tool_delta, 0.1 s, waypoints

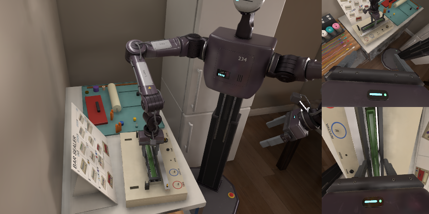R 2 850 843, 0 100 0, -98 0 -19, 49. L 402 542 653, -59 74 33, 49 0 87, 110. Base. Camera 1830, 4 57 82, 100 -6 0

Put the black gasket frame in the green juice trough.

R499500510500500499495 L501500500 B500500500
